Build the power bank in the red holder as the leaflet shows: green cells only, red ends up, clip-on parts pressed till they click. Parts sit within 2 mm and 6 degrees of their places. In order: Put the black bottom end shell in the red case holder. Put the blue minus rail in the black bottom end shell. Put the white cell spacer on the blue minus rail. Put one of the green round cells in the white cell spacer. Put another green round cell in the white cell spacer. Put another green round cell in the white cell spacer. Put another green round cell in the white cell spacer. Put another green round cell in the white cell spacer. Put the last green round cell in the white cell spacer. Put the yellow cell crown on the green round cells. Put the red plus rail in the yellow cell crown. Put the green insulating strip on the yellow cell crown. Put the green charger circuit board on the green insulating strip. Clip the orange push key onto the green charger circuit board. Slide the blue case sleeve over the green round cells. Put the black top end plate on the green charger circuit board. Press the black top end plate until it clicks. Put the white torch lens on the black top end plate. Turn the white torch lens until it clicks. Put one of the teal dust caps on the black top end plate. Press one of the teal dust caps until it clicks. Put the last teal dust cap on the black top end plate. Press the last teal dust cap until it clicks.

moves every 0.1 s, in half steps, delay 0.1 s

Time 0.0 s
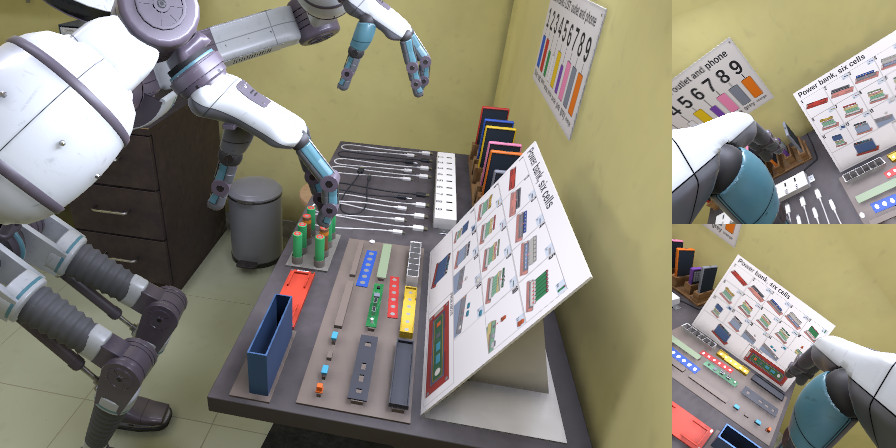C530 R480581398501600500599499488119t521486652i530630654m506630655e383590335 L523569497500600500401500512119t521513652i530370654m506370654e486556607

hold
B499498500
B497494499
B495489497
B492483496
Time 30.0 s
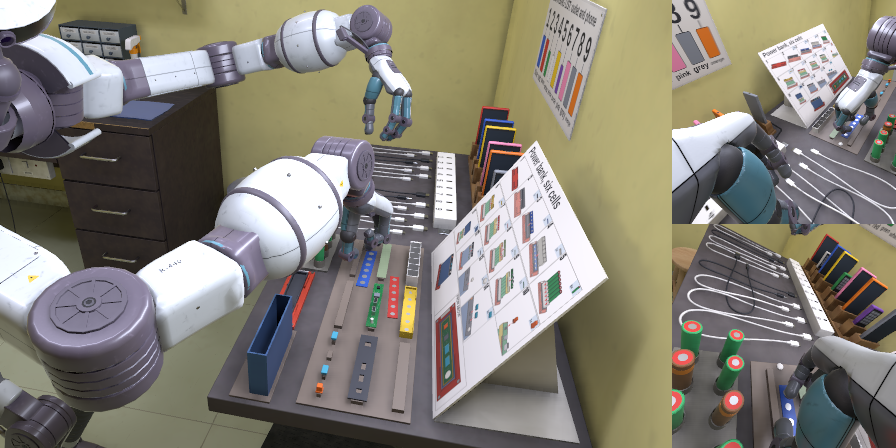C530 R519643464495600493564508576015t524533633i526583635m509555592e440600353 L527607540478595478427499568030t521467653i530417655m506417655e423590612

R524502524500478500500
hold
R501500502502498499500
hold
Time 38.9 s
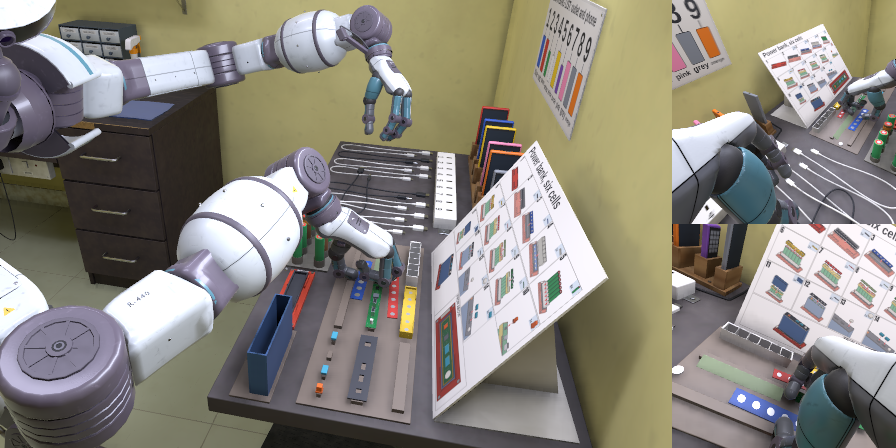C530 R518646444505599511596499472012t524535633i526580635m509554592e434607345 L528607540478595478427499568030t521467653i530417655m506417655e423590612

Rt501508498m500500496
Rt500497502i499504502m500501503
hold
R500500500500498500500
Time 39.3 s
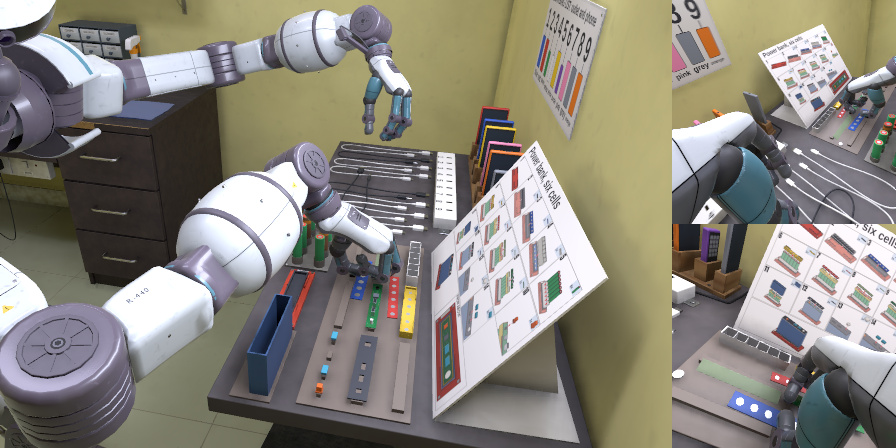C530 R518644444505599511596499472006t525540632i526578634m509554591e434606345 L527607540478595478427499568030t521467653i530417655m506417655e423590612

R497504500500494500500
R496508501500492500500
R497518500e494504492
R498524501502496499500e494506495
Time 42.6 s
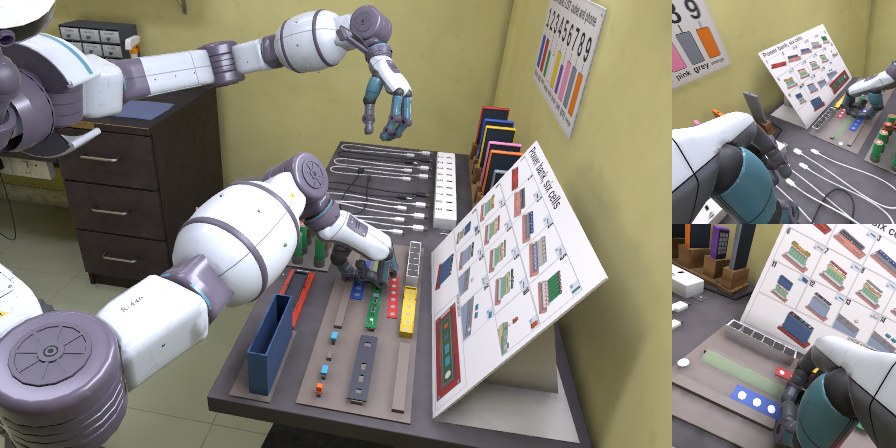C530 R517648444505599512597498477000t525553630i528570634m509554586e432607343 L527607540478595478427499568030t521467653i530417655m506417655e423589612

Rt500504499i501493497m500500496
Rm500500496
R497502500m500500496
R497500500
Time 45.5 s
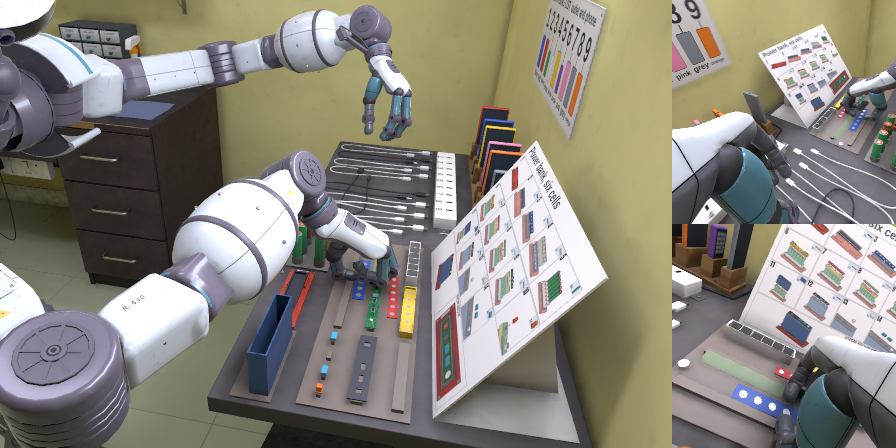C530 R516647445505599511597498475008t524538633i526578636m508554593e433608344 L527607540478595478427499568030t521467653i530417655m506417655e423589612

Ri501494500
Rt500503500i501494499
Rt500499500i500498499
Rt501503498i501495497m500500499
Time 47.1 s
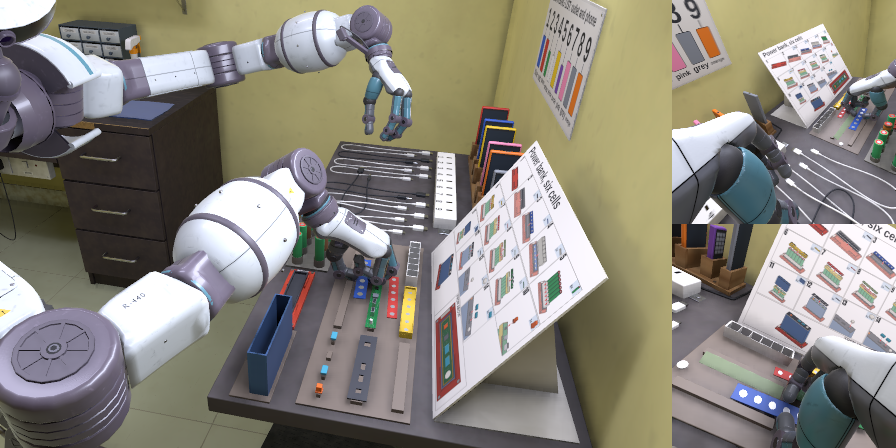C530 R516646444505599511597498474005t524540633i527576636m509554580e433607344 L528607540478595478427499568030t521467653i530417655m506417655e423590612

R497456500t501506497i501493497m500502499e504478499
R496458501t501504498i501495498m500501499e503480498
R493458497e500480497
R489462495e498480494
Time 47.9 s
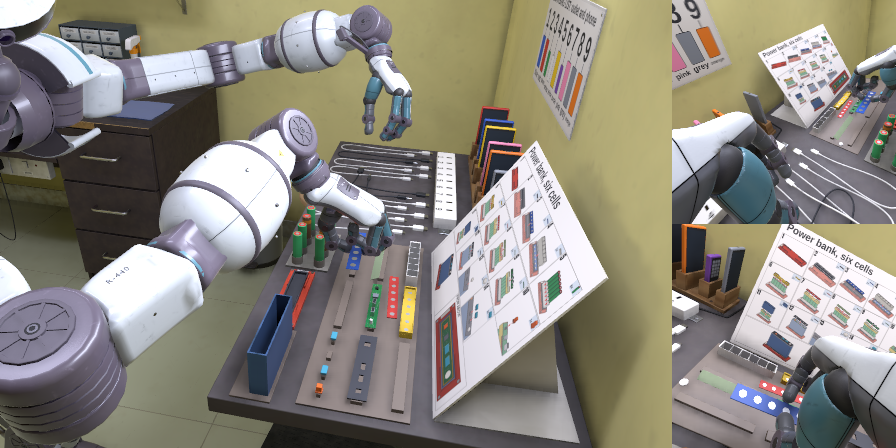C530 R511629442505599511597498474006t524539633i527575636m509556578e433599341 L527607540478595478427499568030t521467653i530417655m506417655e423589612

R421472467490502500500e476478466
R407482460490504500500t501506497i501494497e469482458
R409502461491504501500t501507497i501493497e467492460
R423526466492502503500t501508497i501492497e470506467
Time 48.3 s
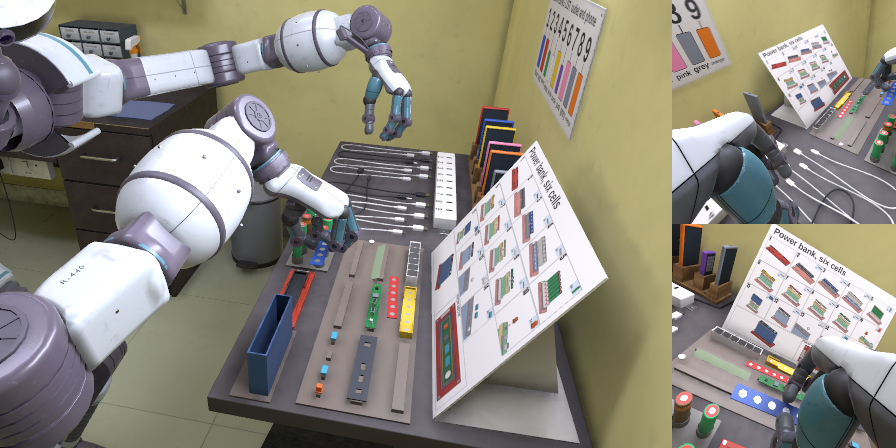C530 R495624435506600505596496472006t524539633i527575636m509556578e428595334 L527607540478595478427499568030t521467653i530417655m506417655e423589612

R445548477494500502500t501509496i501491496e475520474
R468566486497500502500t501510495e480530482
R484566491t501509496i501492496
R493556497t501506497i501495497
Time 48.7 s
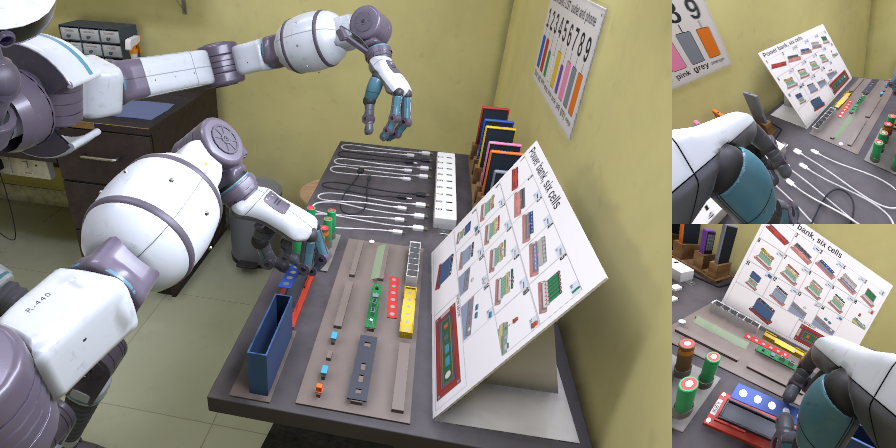C530 R485635430506600502596495472006t524539633i526575636m509556578e422598328 L527607540478595478427499568030t521467653i530417655m506417655e423590612

R497536500t501505498i501496498
R500516500t500505498
R500504500
hold
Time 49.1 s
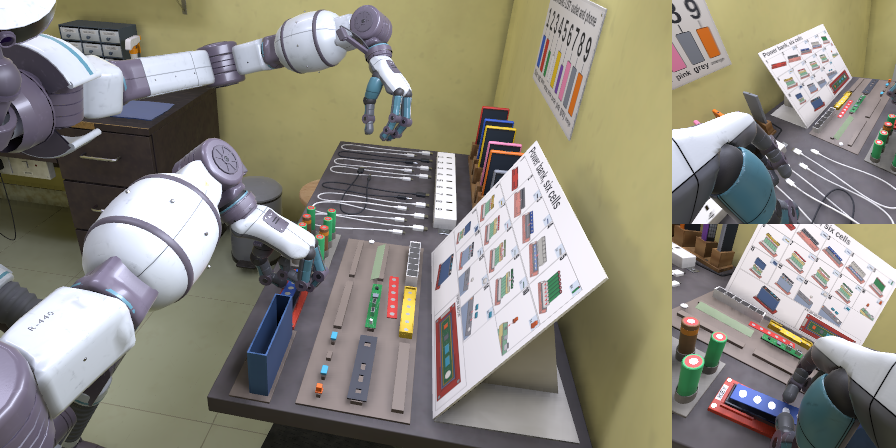C530 R484641430505600502596495471006t524539633i527576636m509556578e420603327 L527607540478595478427499568030t521467653i530417655m506417655e423590612

hold
R500502500503500500500
R500504500506498501500
R500504497506498501500
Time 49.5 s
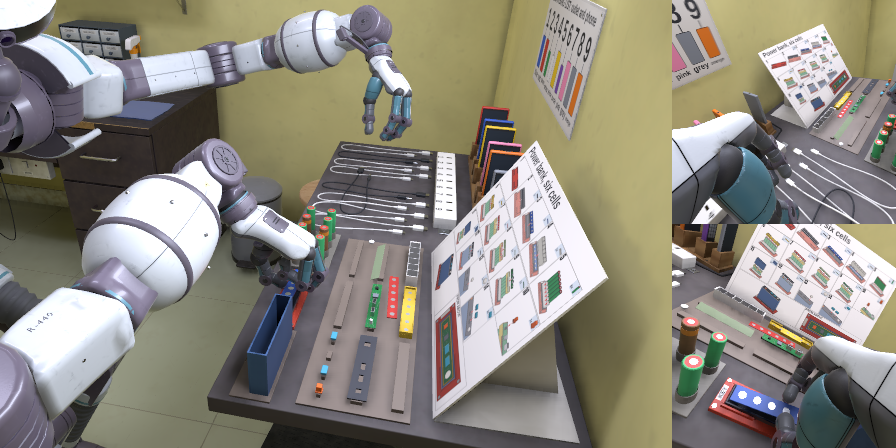C530 R484641430505600503596496472006t524539633i527576636m509556578e420603327 L527607540478595478427499568030t521467653i530417655m506417655e423590612

R500504497506498501500
R500504500506496501500
R500504500506496501500
hold
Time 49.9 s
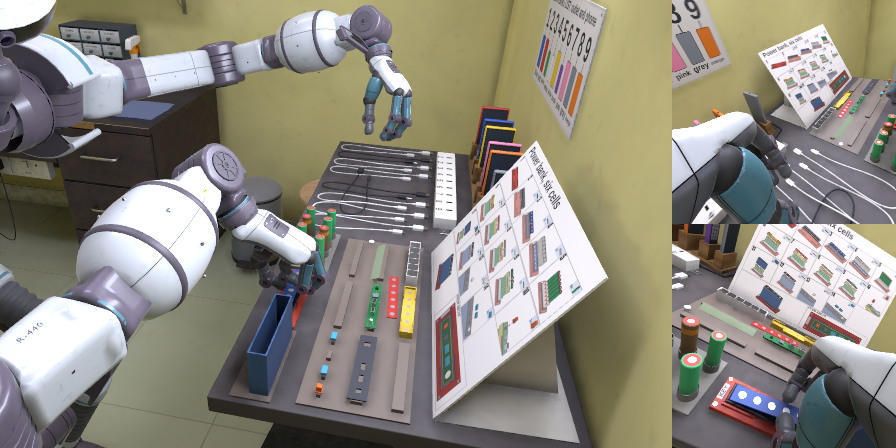C530 R484642430504600507596498474006t524539633i527576636m509556578e418604325 L527607540478595478427499568030t521467653i530417655m506417655e423590612

hold
hold
R500500500502504499500
R499500498502506499500
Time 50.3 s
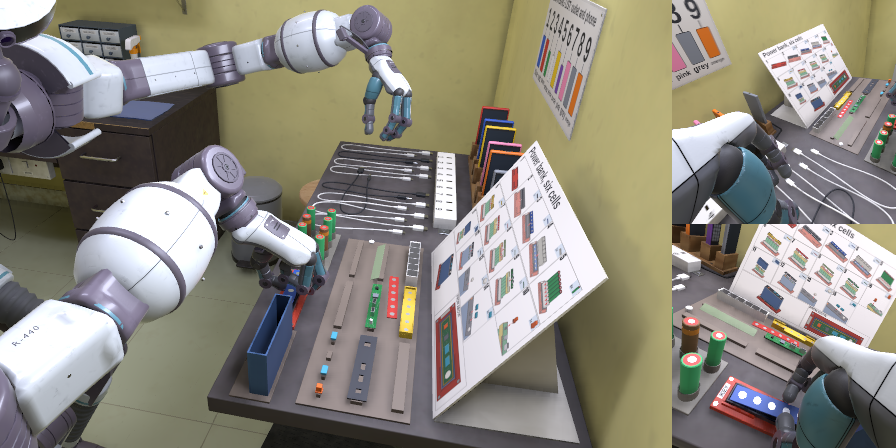C530 R484642430504600508597498474006t524539633i527576636m509556578e417605324 L527607540478595478427499568030t521467653i530417655m506417655e423590612

hold
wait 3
R500502500
R500506500
R500508500
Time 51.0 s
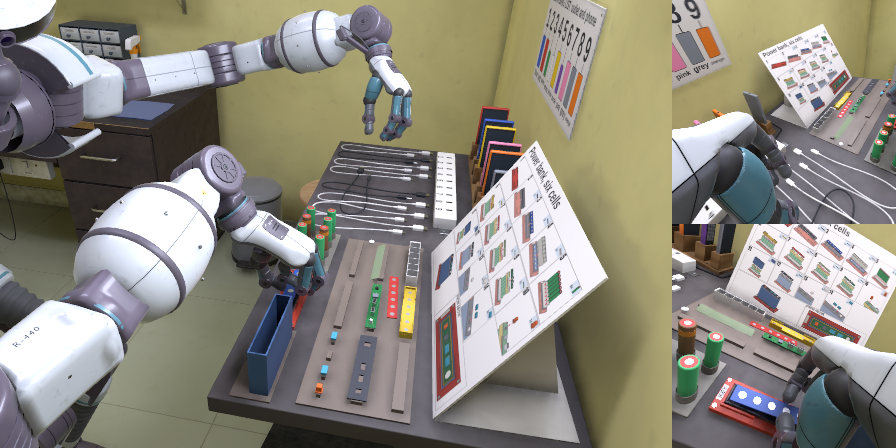C530 R484642430505600509596498472006t524539633i527576636m509556578e417605324 L527607540478595478427499568030t521467653i530417655m506417655e423590612

R500510500
R500510500
hold
hold
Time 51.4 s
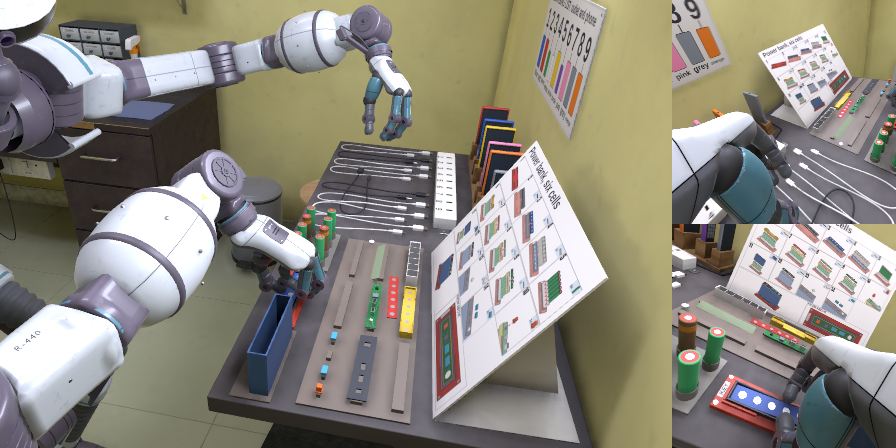C530 R484644430505600509596498472006t524539633i527576636m509556578e417606324 L527607540478595478427499568030t521467653i530417655m506417655e423590612

Rt501504498
Rt500501499i500499499
Rt500499500i500501500
hold
Rt500499500i500502500
Rt500498500
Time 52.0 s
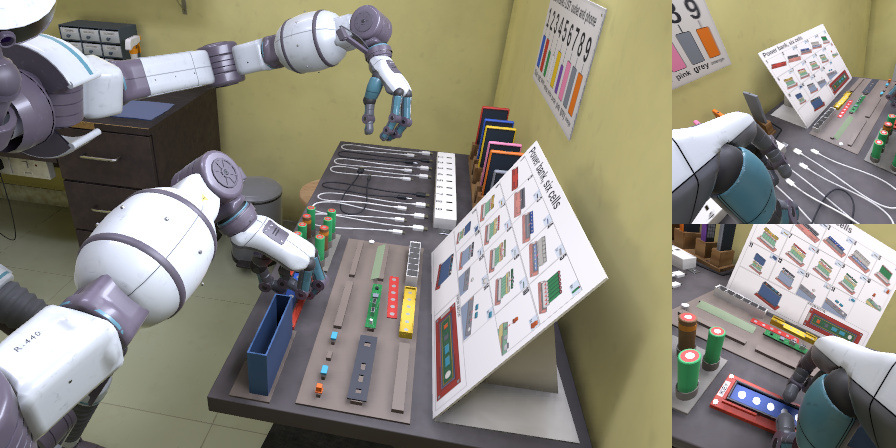C530 R484645430505600509596498472007t524539633i527576635m509556578e417606324 L527607540478595478427499568030t521467653i530417655m506417655e423590612

Rt500496500i499504500
Rt500495500i499504500
Rt500495501
Rt500498501m500499504
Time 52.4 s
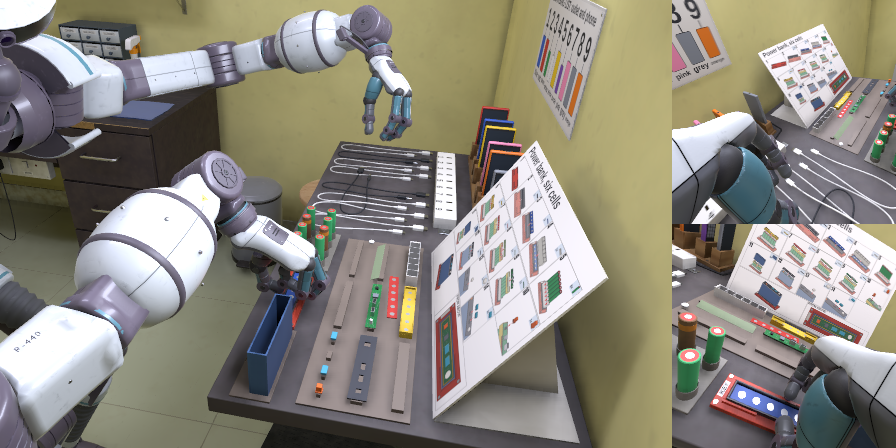C530 R484645430505600509596498472013t524535633i526580635m509556578e417607324 L527607540478595478427499568030t521467653i530417655m506417655e423590612

Rt500501500m500498508
Rt500502500m500498509
Rt500502500m500500508
Rm500501506
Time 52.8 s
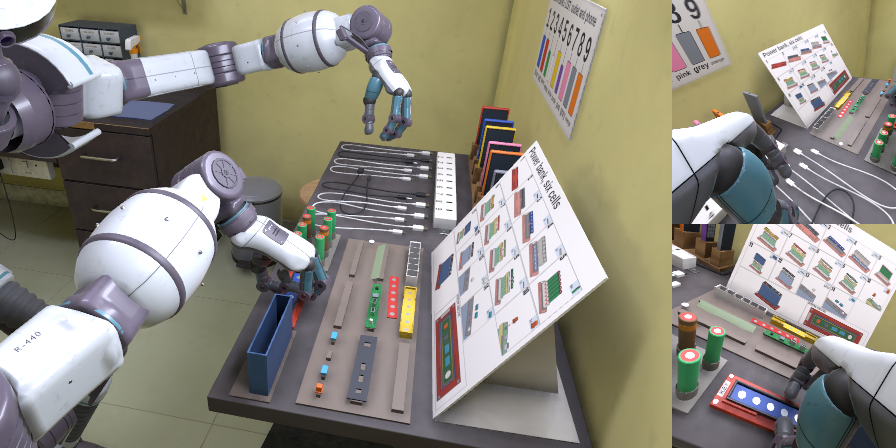C530 R484645430505600509596498472012t524535633i526581635m509553587e417607324 L527607540478595478427499568030t521467653i530417655m506417655e423590612

Rm500501504
R502496499e501490502 L500502497m500499500
R502478499m500500501e503480498 L503506481502496499500i500499500
R500456493 L506514459505492497500m500499500
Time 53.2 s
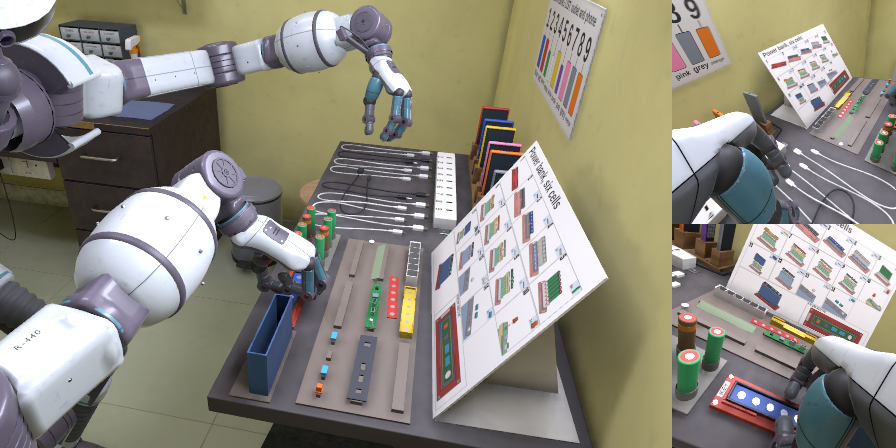C530 R484644430505600509596498472012t524536633i526581635m509554592e417606324 L528607539478595478427499568031t521468653i530417655m506417655e423590612

R500438476i500499500 L509524433507488495500
R503426452501496502500 L513528413508482494500
R504438429504486502500e437464441 L515534402510480493500t501501500
R504456412508476501500e410476426 L514536398509480492500
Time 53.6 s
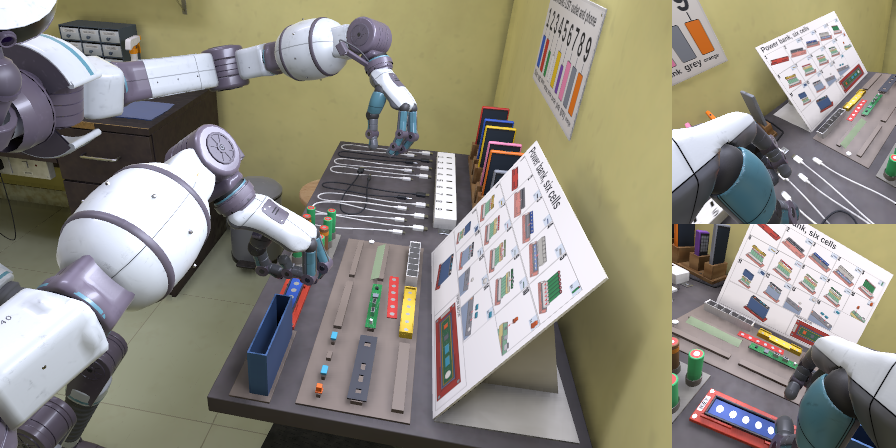C530 R485631423504600509597499474011t524536633i526580635m509554592e415600321 L530613525483597481420498560032t521468653i530416655m506416655e426591609

R506466401510474500500e396484424 L516536396509480492500
R506470393510476500500e390488430 L516538396510480493500
R507468391510478500500e392486439 L517534398509480492500
R506470389510478500500e399488449 L514536398509480492500
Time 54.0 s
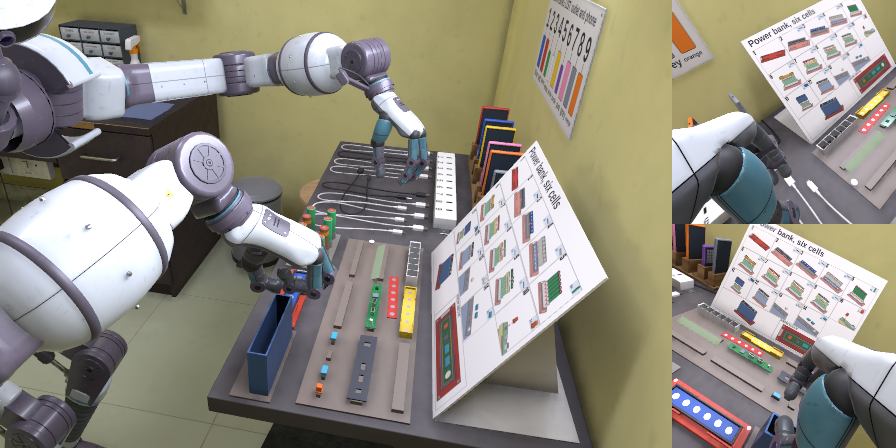C530 R486623402501599515600500492011t524536633i526580635m509554592e395595306 L534620503490599486412498548032t522469653i530416655m506416655e435593602

R506470389508476501500e411490460 L514538398509480492500
R508470389508476501500e421490467 L516538396511480492500
R508470389508478501500e434490475 L518538397511480492500
R507472391509478503500e446492482 L516538396510480493500
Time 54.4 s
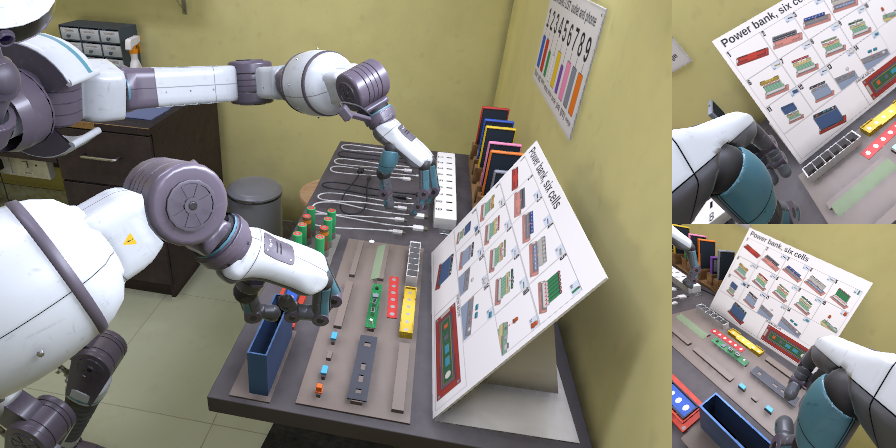C530 R487617379497598521600501509011t524536633i526580635m509554592e376593297 L538628482497600492406500534032t522469653i530416655m506416655e447595590

R507468391510478500500e460494489 L515534402509482492500
R508470392508478501500e473494492 L513530410509482492500
R507472395508480501500 L511526432508486494500
R507472405507480500500 L508518453505490497500
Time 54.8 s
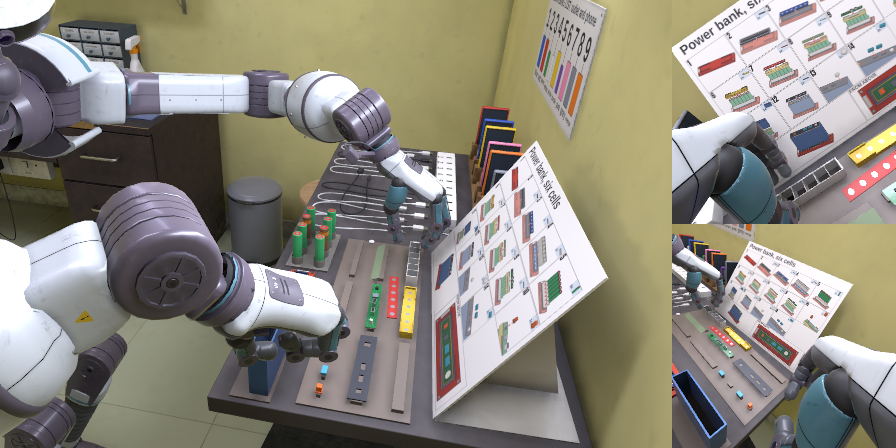C530 R488610357492596526597501525011t524536633i526580635m509554592e367591294 L541635463502600498402503522033t522469653i530416655m506416655e458597573

R505478426506484501500 L506510477
R503486452503490500500
R501494477
R501498494498498501500
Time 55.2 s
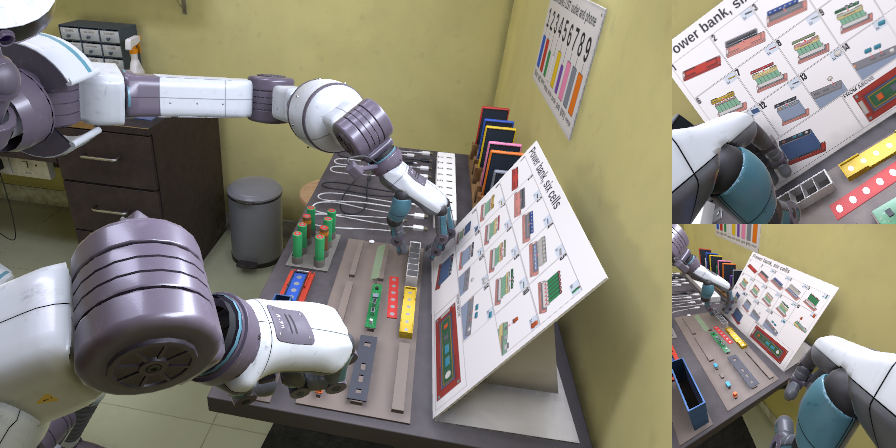C530 R489606343490595529594500535011t524536633i526580635m509554592e366591294 L542637459503600500402503519033t522469653i530416655m506416655e462598566

hold
R500500500
hold
hold
hold
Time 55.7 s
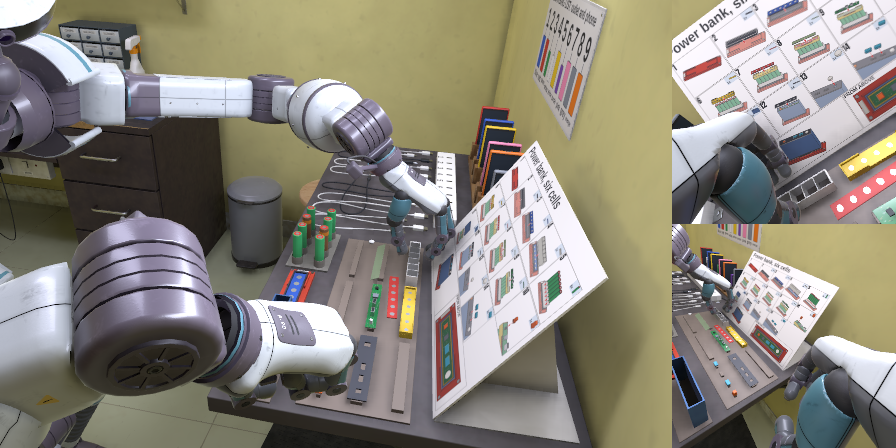C530 R489606343489595528594500535011t524536633i526580635m509554592e367591294 L542637459503600499402503519033t522469653i530416655m506416655e462598566

L501500502
hold
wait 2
L497512502
L495524503
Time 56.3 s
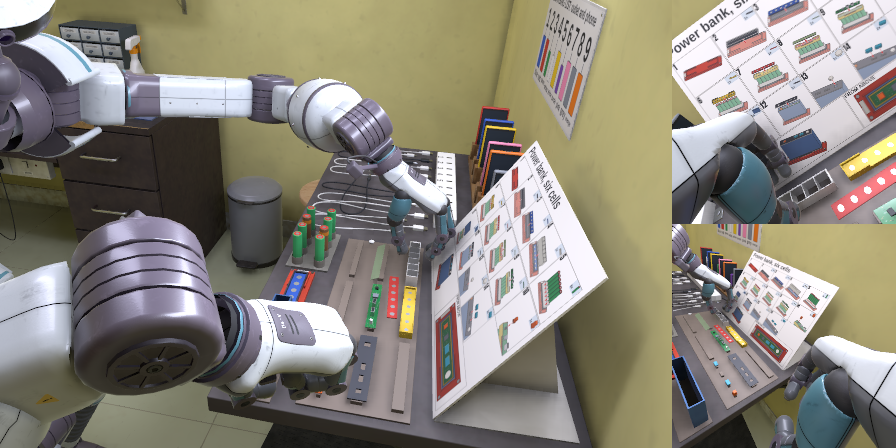C530 R489606343489595528594500535011t524536633i526580635m509554592e367591294 L542637459503600499402503519033t522469653i530416655m506416655e462598566

L497530502
L499528498
L499518498
hold
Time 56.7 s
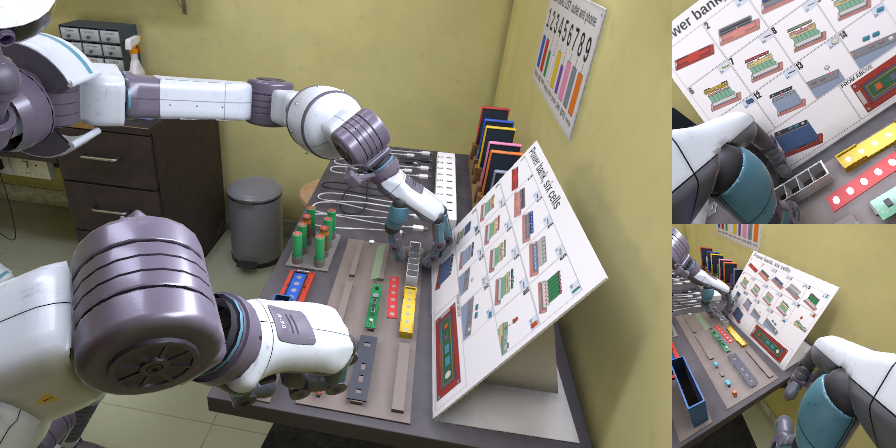C530 R489606343489595528594500535011t524536633i526580635m509554592e367591294 L542642459503600500402503519032t522469653i530416655m506417655e461601567

Lm500499500
Lt500497500i500503500m500502500
Lt500494500i500506500m500505500
Li500506500
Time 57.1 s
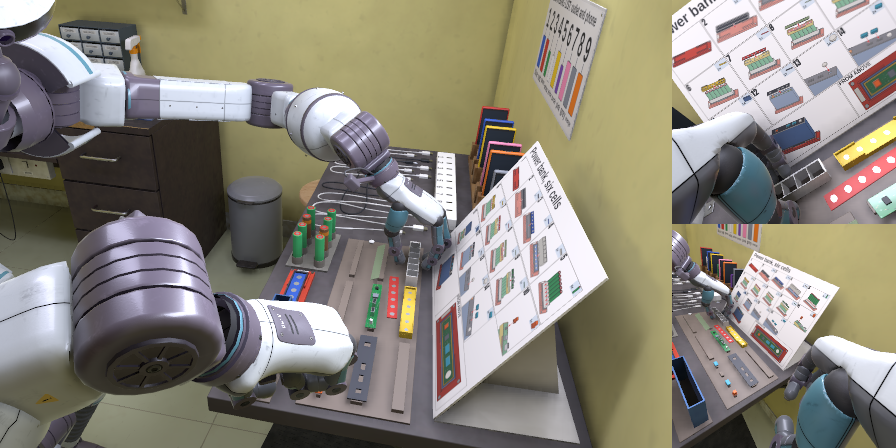C530 R489606343489595528594500535011t524536633i526580635m509554592e367591294 L541643459503600500402503519029t522467653i530418655m506418654e461601567

Lt500495500i500507500m500505500
Lt500495500i500507500m500505500
Lt499500500i500502500m500505500
Lt500496499i500504499m500501500
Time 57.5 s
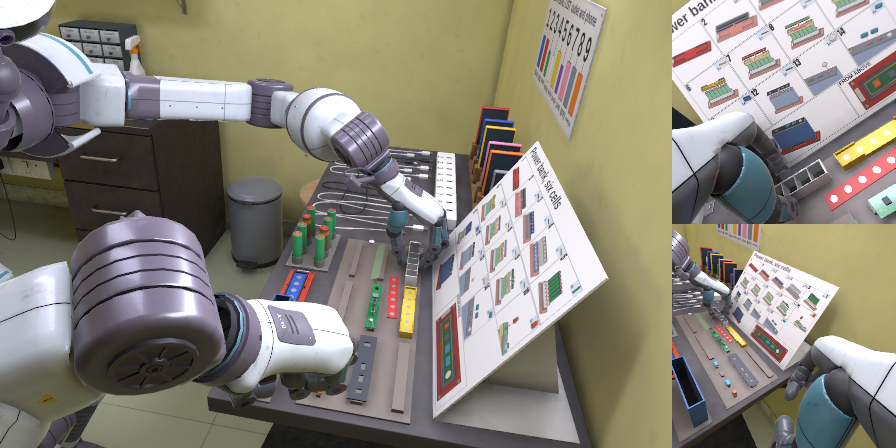C530 R489606343489595528594500535011t524536633i526580635m509554592e367591294 L541643459503600499402503519019t522463654i530424656m506423655e461601567

Lt500490497i500507497m500501498
Lt501485496i500510497m500503498
Lt501484496i500510497m500504498
Lt502485496
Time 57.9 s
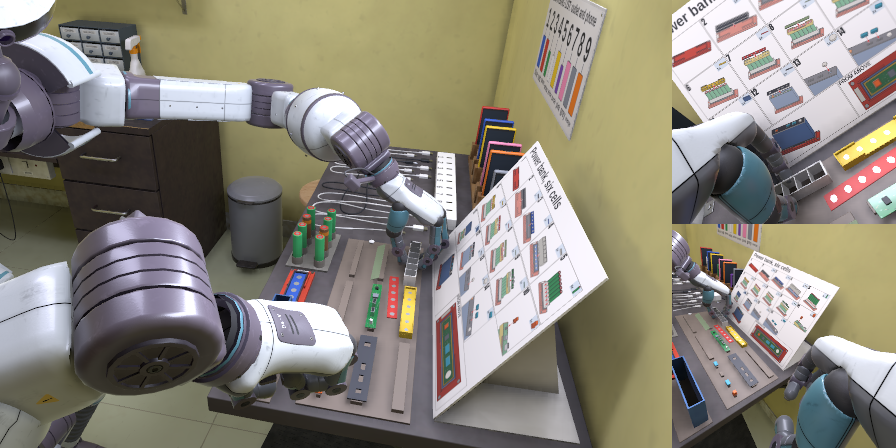C530 R489606343489595528594500535011t524536633i526580635m509554592e367591294 L541643459503600500402503519017t521462653i530425655m506423654e461601567

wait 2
L497480500e503484500
L489460495e504476499
L460452481e505478497
L429462469e503484498
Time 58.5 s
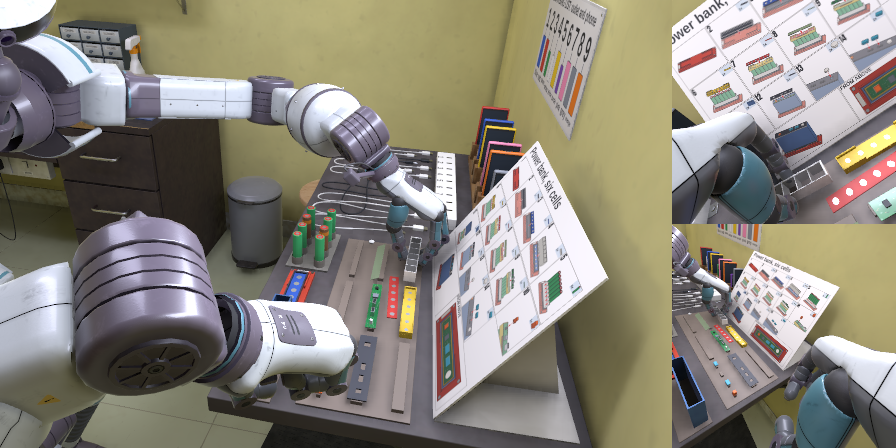C530 R489606343489595528594501535011t524536633i526580635m509554592e367591294 L541639459503600499402503519017t521461653i530425655m506423654e461599567

L412468461500498500500e506486491
L407470457e508488487
L405472454501498502500e511490480
L403472455501498502500e513490474
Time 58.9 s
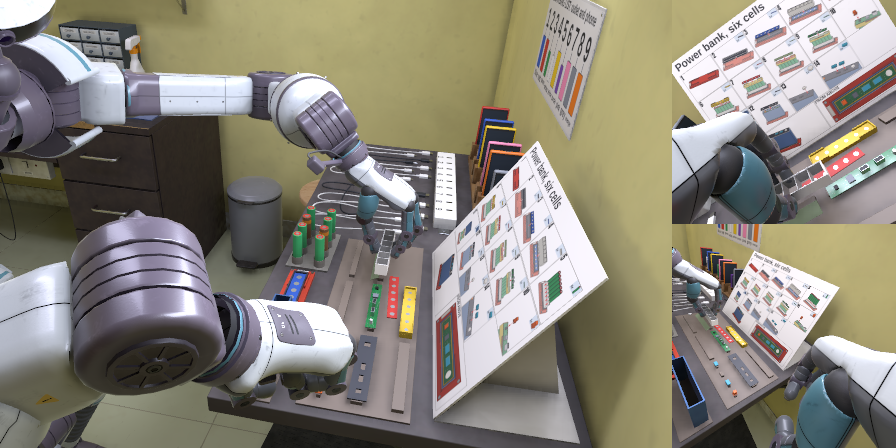C530 R489606343489595528594500535011t524536633i526580635m509554592e367591294 L524631451504600499402504518017t521461653i530425655m506423654e462596566

L404472457500496503500e515488470
Re497496500 L404472457e518488466
L406474456501498502500e519486460
L407482457500498500500e518490456
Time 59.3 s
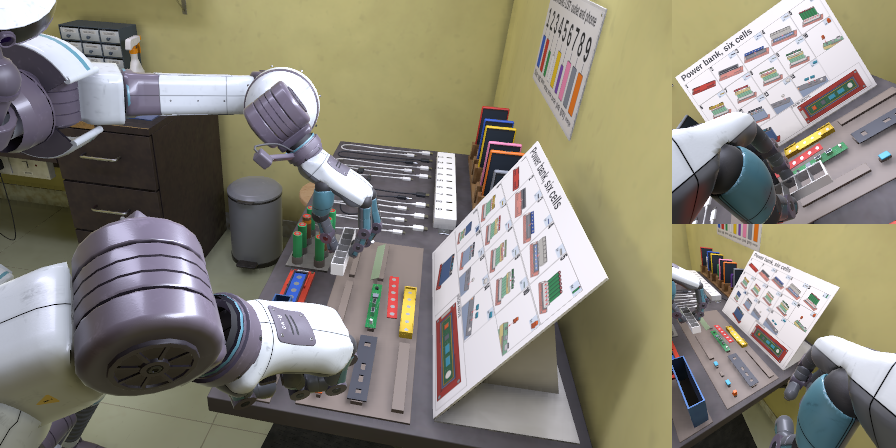C530 R489606343489595528594501535011t524536633i526580635m509554592e367591294 L504625442504600498401504516017t521461653i530425655m506423654e465594561

L420504463e515502458
L439528472501498502500e511516463
L463552482e505528479
L479564490e500534493
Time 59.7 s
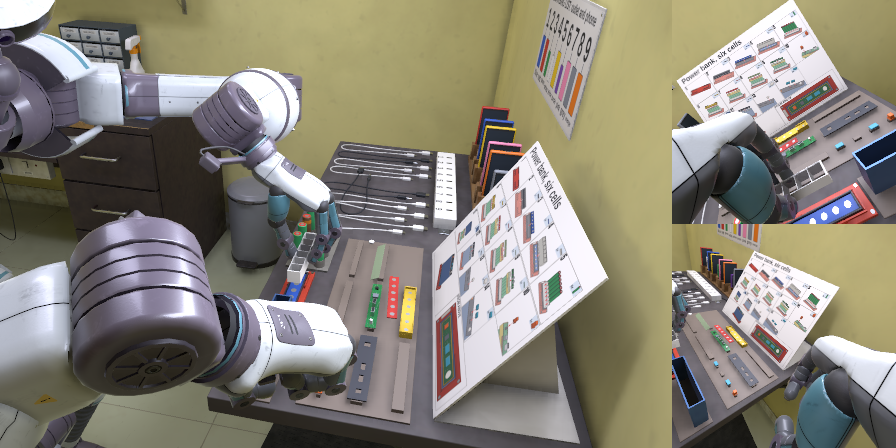C530 R489606343489595528594500535011t524536633i526580635m509554592e367591294 L488626434504600498401505515017t521461653i530425655m506423654e468594552

L491560497e496532501
L497544500e495524503
L500524500e497512507
L500508500498500501500t503485496
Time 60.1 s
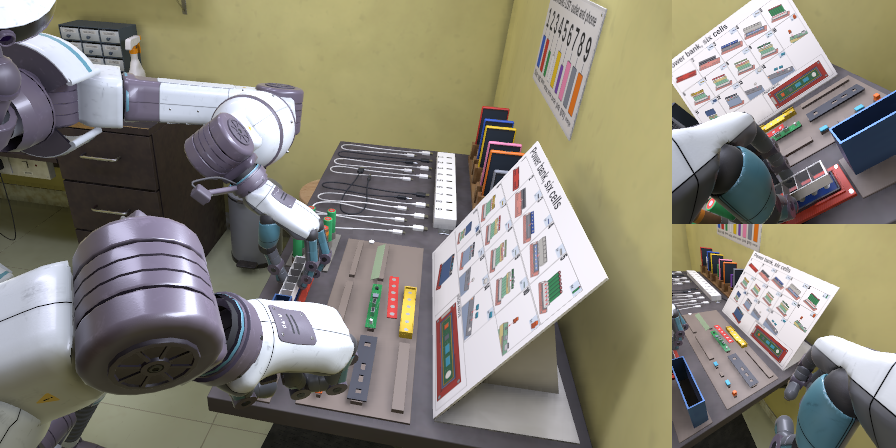C530 R489606343489595528594500535011t524536633i526580635m509554592e367590294 L485637433504600499401504514017t521461653i530425655m506423654e467600551

hold
hold
L498502501
L497506502
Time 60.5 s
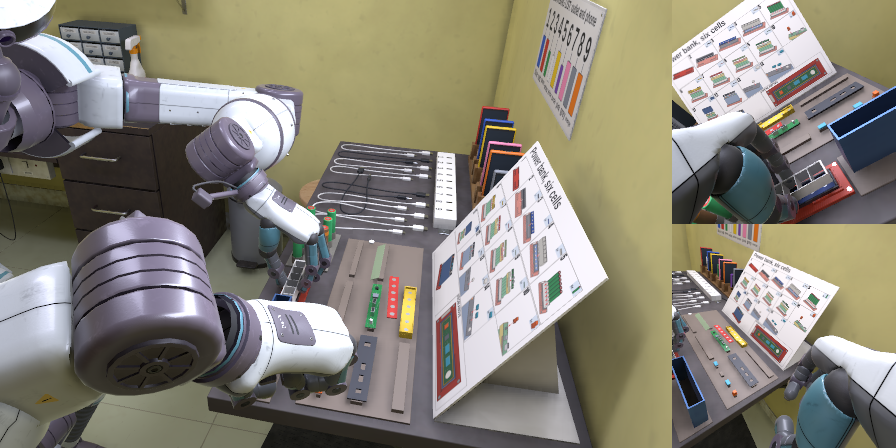C530 R489606343489595528594500535011t524536633i526580635m509554592e367591294 L485638433503600498401503514017t522461653i530425655m506423654e467601552

L498510501
L500512500
hold
hold
